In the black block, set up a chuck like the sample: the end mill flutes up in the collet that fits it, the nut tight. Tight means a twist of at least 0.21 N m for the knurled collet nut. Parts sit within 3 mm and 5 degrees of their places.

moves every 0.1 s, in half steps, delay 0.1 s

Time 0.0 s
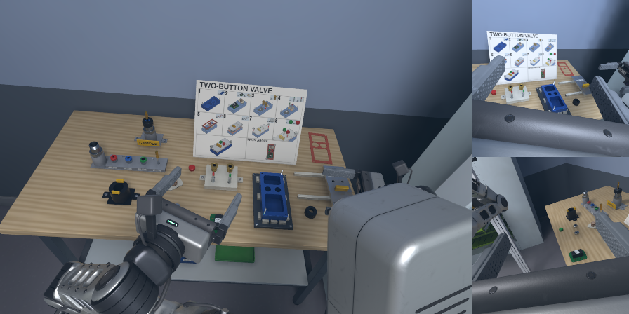C547 R565635346402509517517503598110e632693304 L498607324540513591591504459110e436656294

hold
B500500503
B500500511
B500500522
B500500534
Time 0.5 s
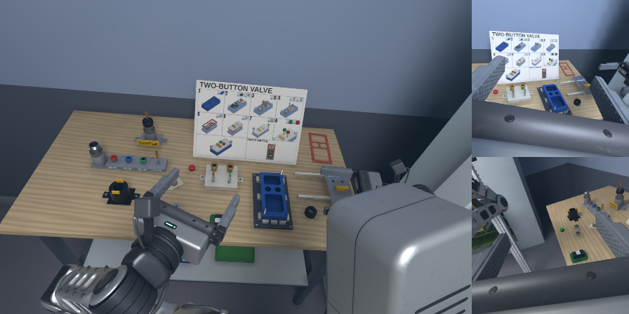C547 R563635346401509515515503599110e631693305 L497607323538513592592504461110e435656293

R497500500 L499500498 B500500544
B500500554
B500500562
L497500500 B500500568
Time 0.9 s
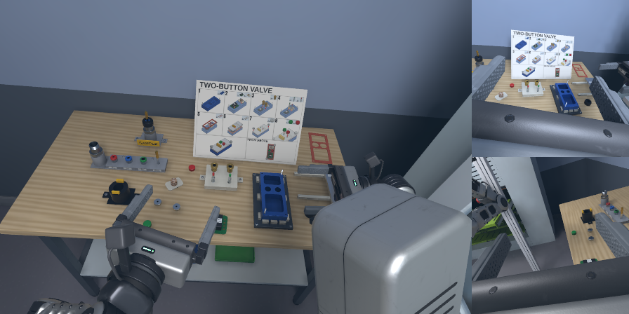C547 R549635346400509501501503600110e623693313 L486607314525513596597504474110e431656277

B500500573
B500500578
B500500580
B500500580
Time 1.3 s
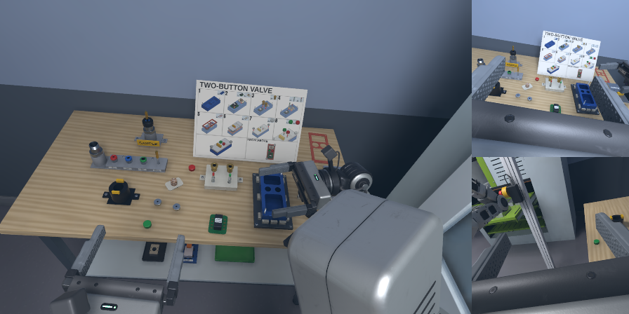C547 R527635342403509479479503598110e607693326 L473607296503513599600504496110e427656249

R500500500 B500500579
B500500577
B500500572
B500500566
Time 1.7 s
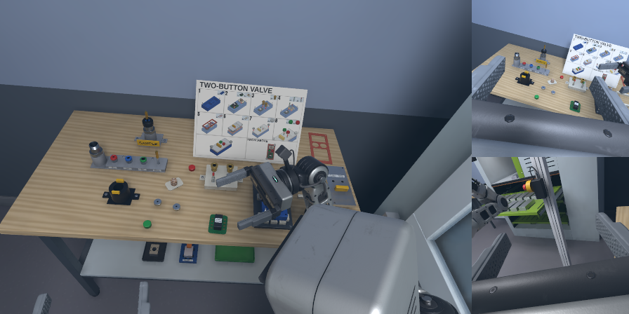C547 R506635332410509457457503590110e587693335 L464607275480513597598504520110e430656218

B500500559
B500500550
L501500502 B500500540
B500500530
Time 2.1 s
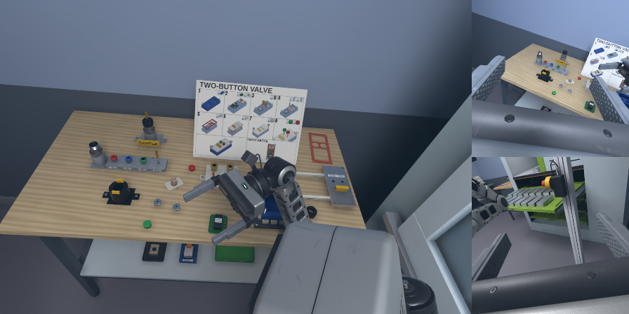C547 R492635322419509442442503582110e571693339 L460607259464513592593504536110e437656196

R501500502 B500500519
hold
R502500503 L500500503 B502500495
B506500484
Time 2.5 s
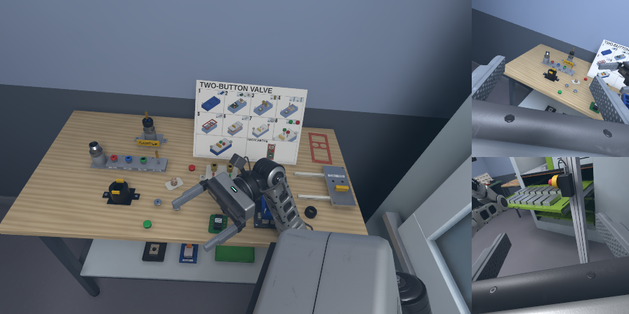C547 R489635319421509439439503579110e565693340 L460607255460513591592504540110e440656189

B510500472
B514499461
L501500502 B517499451
R501500502 L502500503 B521499443
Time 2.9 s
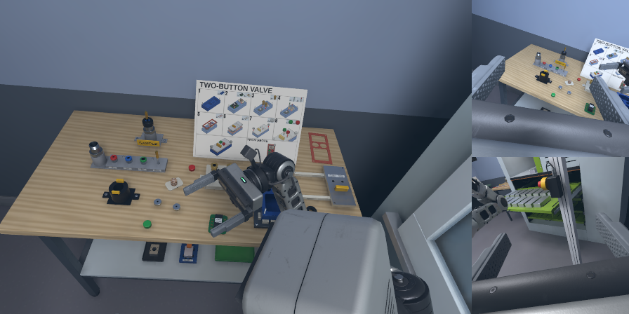C547 R494635329416509446446503584110e570693342 L459607268469513594595504531110e434656201

B524499435
B526498429
R501500502 B527498424
R503500500 B527498421
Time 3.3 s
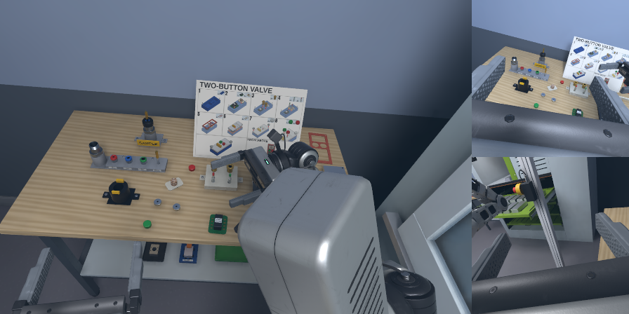C547 R506635349407509464464503593110e583693347 L460607296488513598599504512110e423656233

B528498420
B528498421
L501500502 B527498424
B525498428
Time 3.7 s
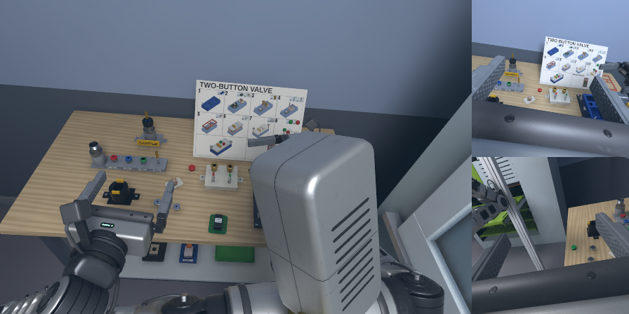C547 R526635369401509487487503599110e600693348 L468607329511513599599504488110e418656276

B524499434
B521499441
L499500498 B518499450
B514499460
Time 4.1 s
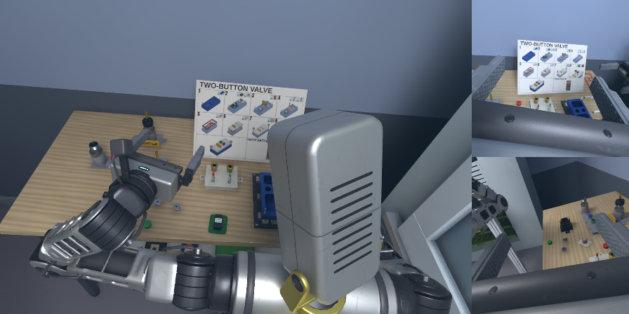C547 R545635382401509506506503600110e615693347 L481607353530513595595504470110e421656312

R499500498 B510500471
R497500500 B506500482
L496500498
R497498500
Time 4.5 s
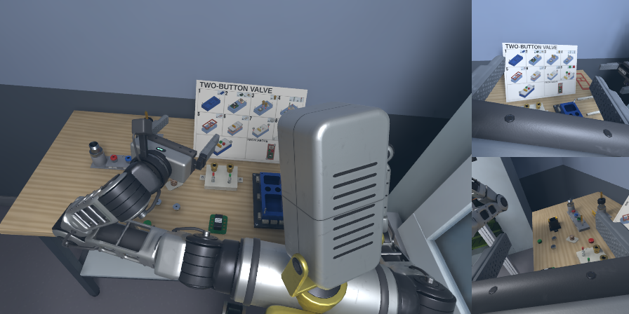C547 R553635385401509513514503599110e621693345 L487607361537513592593504462110e425656328

hold
hold
hold
R502482489507500500500 L485510513499500498500
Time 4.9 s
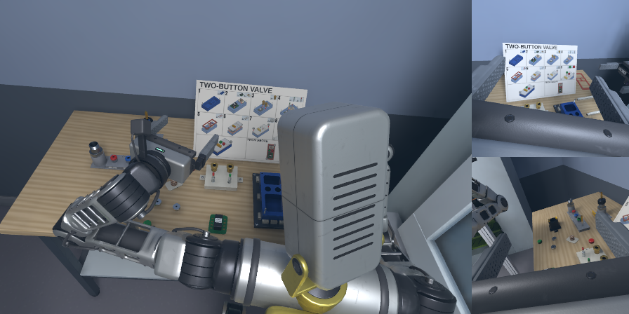C547 R553635385401509513513503599110e621693345 L486607361537513592593504463110e426656328

R504462478515502497500 L465520530498498497500
R505442469522504497500 L444530549495496496500
R507430461527504496500 L429538560494494495500
R507424458527504496500 L421546565493492493500e538588515
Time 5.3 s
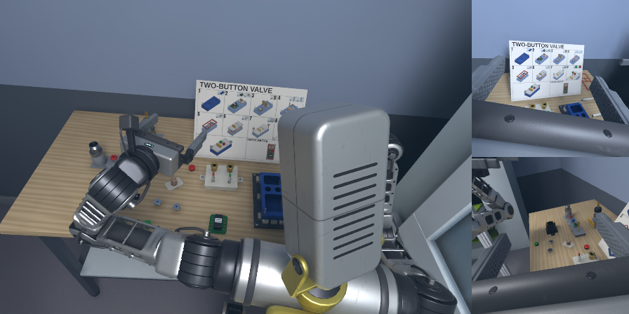C547 R554626380402509516515491598110e622689347 L478611368536514592593501464110e429666334

R507422458528504495500 L420550567491490491500e525580480
R507422458529502496500 L420552567490486493500e516564464
R506424457529502496500 L417552566490484493460e518550473
R507424458529504496500 L417554566487482492460
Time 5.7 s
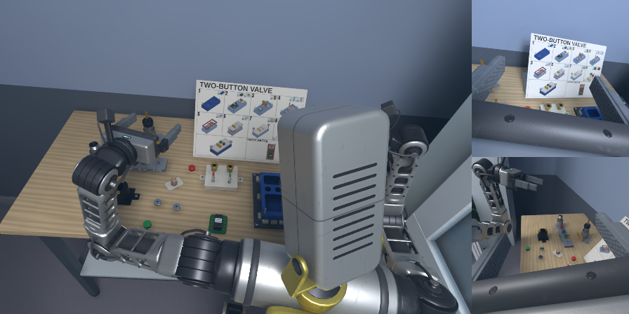C547 R555610371402508520517470594110e625677354 L461622382530518594596493471110e435682332

R507424458529504496500e502428520 L416556564484480492461
R507422458527502496500e503424518 L417556563481476491500
R506422457527502496500e505422514 L416558562480472489500
R509424457529504496500e506420508 L416562562479468491500
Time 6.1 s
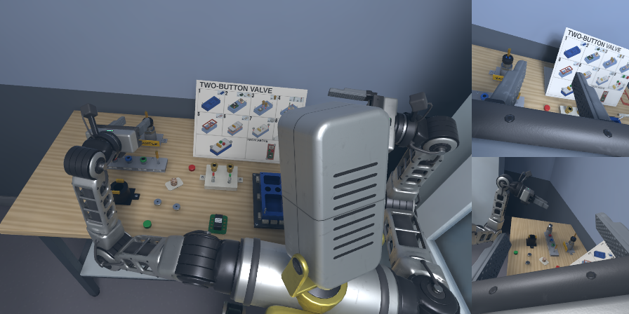C547 R557593362403507524518451585110e626661358 L443634396517528594598484487060e438689329

R509424457529504496500e503420505 L415564560475466493500
R507422458529504496500 L414564556473462492500
R506426459527504496500 L415566553470458492500
R506442467522502497500 L415568553468454493500
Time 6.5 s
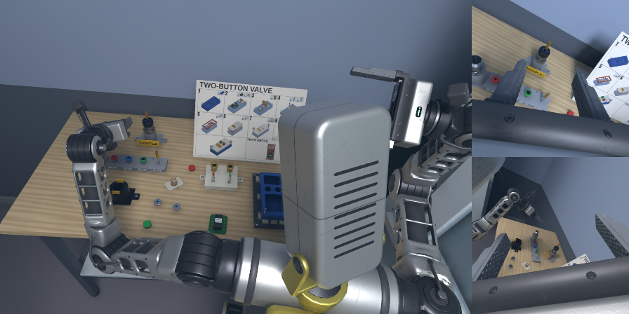C547 R558577353404504528518433572110e627644359 L425648408496545589596478515060e437687327

R504458478516502498500 L415568553468452493500
R503478490 L418566551467450494500
R500492497503500500500 L420564547467450494500
L426558538469452498500e487438536
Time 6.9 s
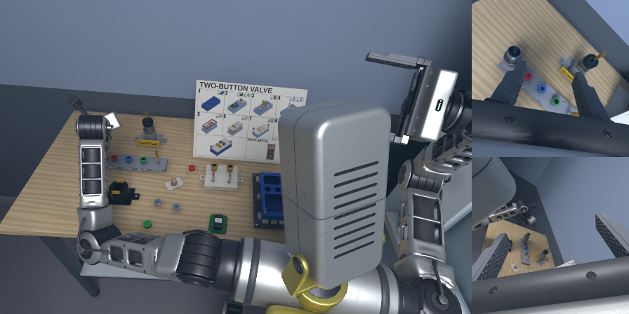C547 R559569349405503530518426565110e628633358 L408663419472566569584481552060e432678328

L436552531473456500500e505460553
L442550529475460503500
L443560530478466503500e524474561
L444570532482472503500e525474556
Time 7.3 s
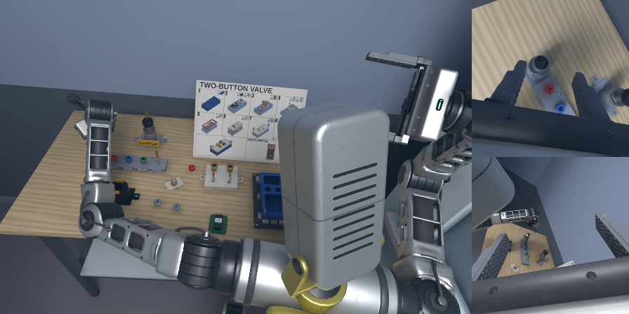C547 R559569349404502530518426565110e628633358 L395676426455578543564495577060e432667339

L457560526491482501500e517480537
L470540516e506488515
L484520509501498502500
hold
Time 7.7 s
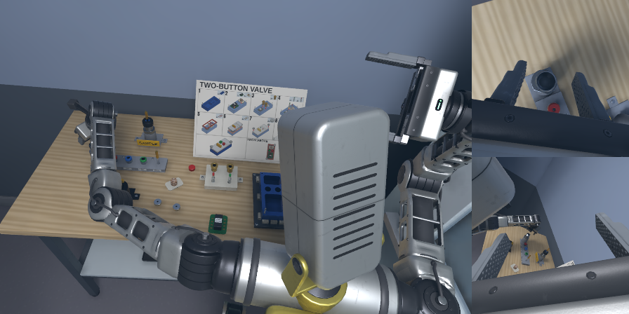C547 R559569349404502530518426565110e628634358 L387687431451581533555500583060e436664347

hold
hold
L499500498
hold
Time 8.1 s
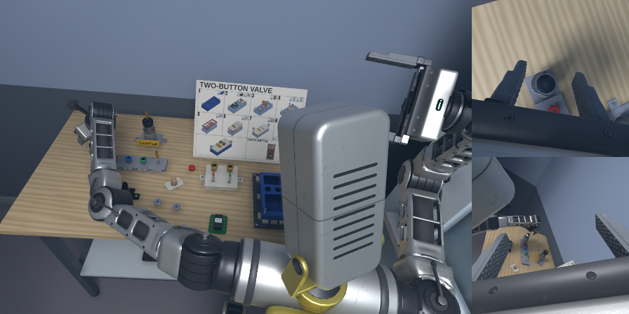C547 R559569349404502530518426565110e628633358 L387687431450580533555500583060e436663347

L502508499
L506522498
L508536497
L505546497
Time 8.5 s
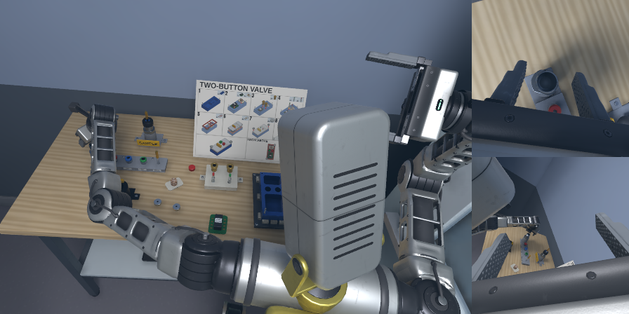C547 R559569349404502530518426565110e628633358 L387691431450580533555500583060e435664346

L502544499
L500534500
L500522500
hold
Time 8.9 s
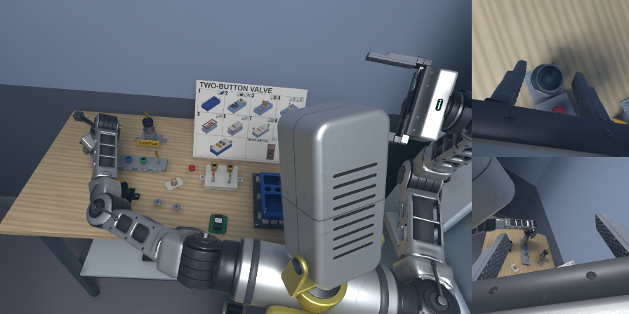C547 R559569349404502529518426565110e628634358 L388699430450580533555500583060e435667344

hold
L500500500500500500460
L500500500500500500460
L500500500500500500460
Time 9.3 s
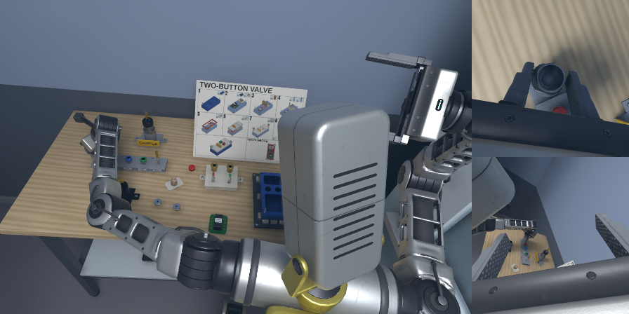C547 R559569349404502530518426565110e628634358 L388699430450580533555500583031e435668344

L500500500500500500490
L500500500500500500490
L500500500500500500490
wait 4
L500478500
L501454502499502498500
L503426500499516498500
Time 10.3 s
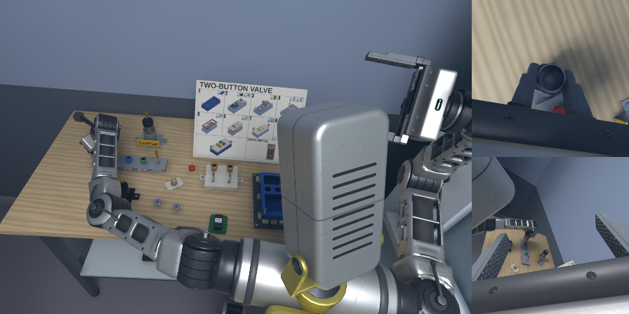C547 R559569349404502530518426565110e628634358 L388697430451581533555500583031e435667344

L510414493498530497500
L524428471498536497500
L539454448499538498500
L546478440498534501500e444418386
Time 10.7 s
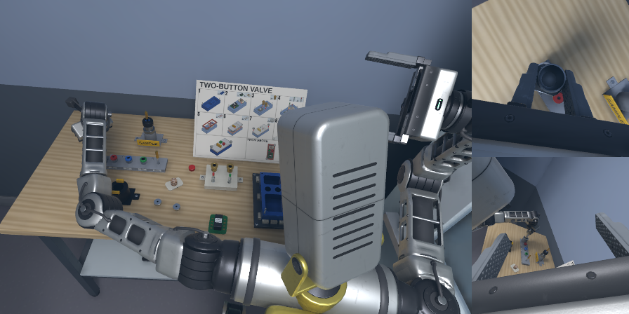C547 R559569349404502529518426565110e628633358 L391683427461582541572500570031e431661341

L548488447497528500500e461368396
L547498449498524497500e485358420
L549502441499524498500
L556502424502530499500
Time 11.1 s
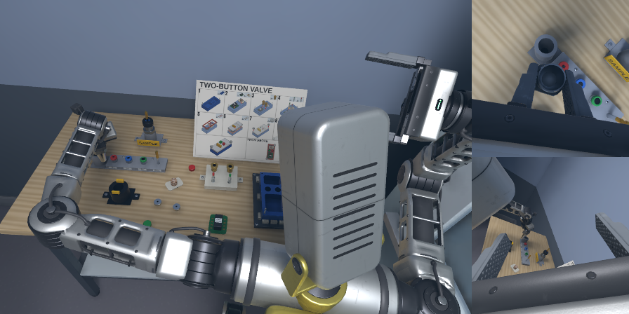C547 R559569349404502529518426565110e628633358 L401681416470583547585500553031e423639320

L563502412502536499500
L564500411502538499500
L557500425503538500500
L544498447506538501500
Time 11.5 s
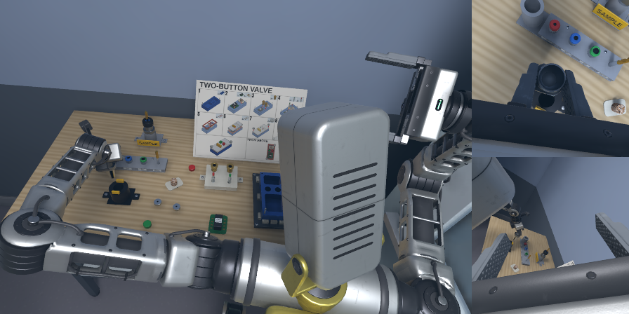C547 R559569349404502529518426565110e628634358 L414682398483582555596500529031e427620301

L527498469506530501500
hold
L503498498500504500500
hold
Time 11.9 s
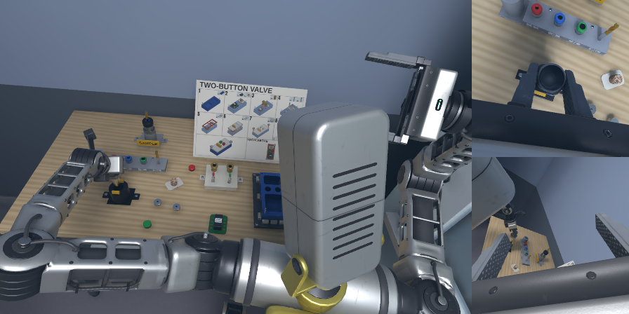C547 R559569349404502529518426565110e628634358 L419682393492580559599500513031e429619291

L500496500
hold
hold
L500516500
L500536500
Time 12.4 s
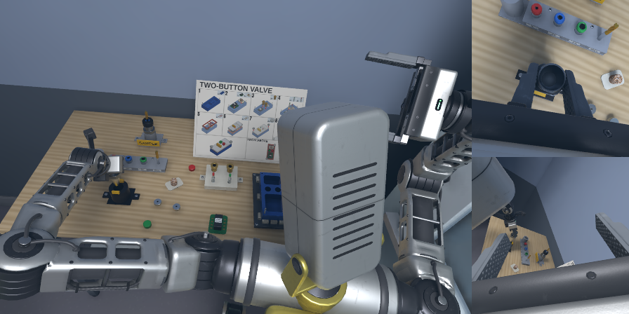C547 R559569349404502530518426565110e628633358 L419682393493580559599500512031e429619291

L500552500
L500556500
L500548497
L502534499
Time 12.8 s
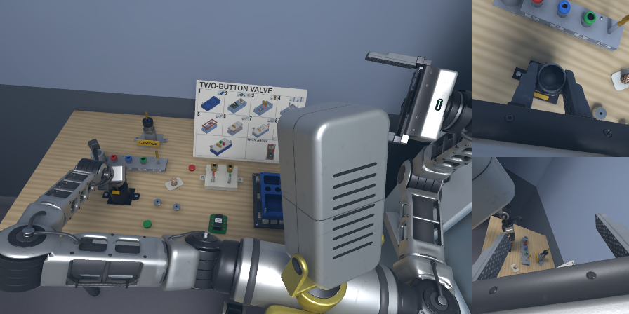C547 R559569349404502530518426565110e628633358 L419694393493581559599500512031e428621294

L502524499
L502522499498500501521
L502512499
hold
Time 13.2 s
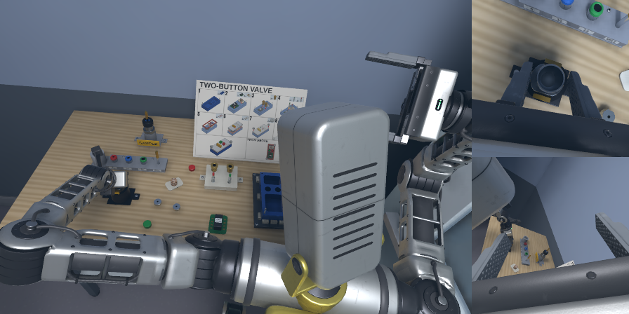C547 R559569349404502530518426565110e628633358 L419699393492581559599500512052e427622297

L499502498
L499502498
hold
hold
L500480500
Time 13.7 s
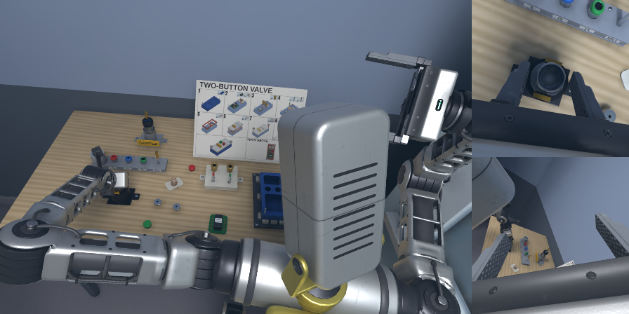C547 R559569349404502530518426565110e628634358 L419700393492581558599501512052e427622297

L500460503500498500491
L497446524499490498500
L496450550499480498500
L495472577497476500500e483532563
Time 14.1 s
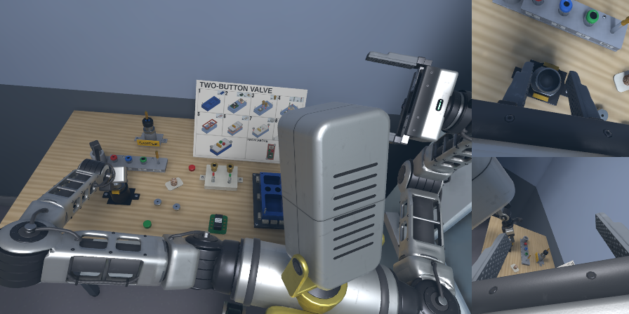C547 R559569348404502530518426565110e628634358 L419692395491581558599500515043e428621297

L495494594497476500500
L494510602497476500500
L494522599500476500500
L494540588500474500500
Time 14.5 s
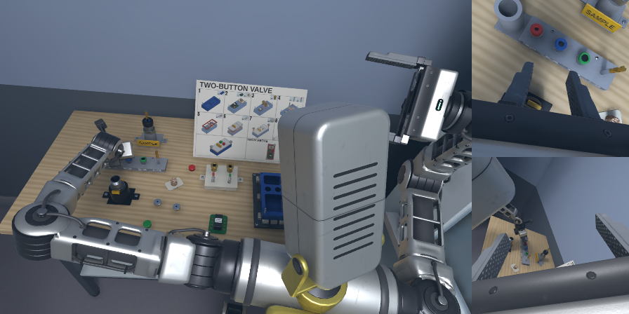C547 R559569349405502530518426565110e628633358 L418690414482582554595500532043e424632313

L493552573501474502500
L495548552501476502500
L498536531501478502500
L500518514501486502500
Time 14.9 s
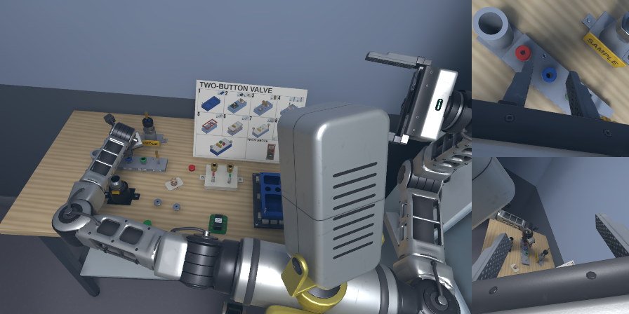C547 R559569349405502530518426565110e628633358 L416699429473583549587500549043e426656330

hold
hold
hold
L499518498
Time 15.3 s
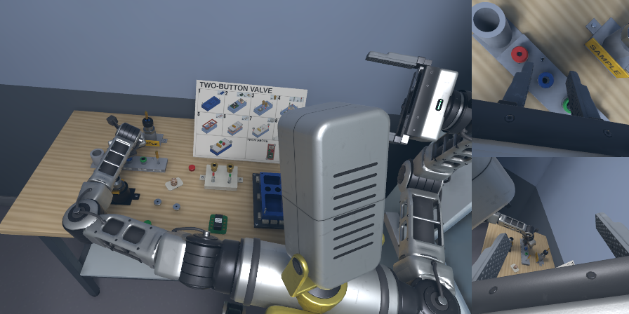C547 R559569349404502530518426565110e628633358 L416701431469582547584500555043e428660333

L499536498
L499538498
L502530499
L502516499
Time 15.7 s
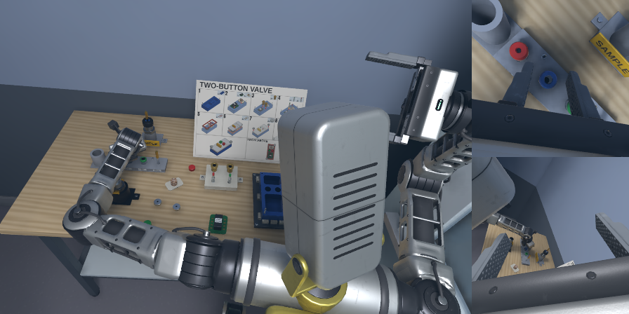C547 R559569349404502530518426565110e628634358 L416707430469582547584500554043e428661332

hold
hold
L500500500500500500460
L500500500500500500460
L500500500500500500460
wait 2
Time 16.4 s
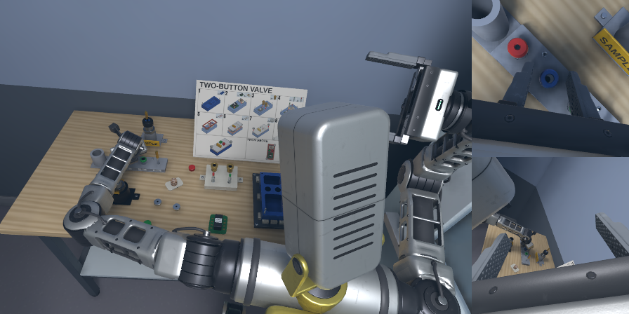C547 R559569349404502530518426565110e628633358 L416709430469582548584500554043e428661332

hold
L500500500500500500476
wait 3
L500480500
L500458497
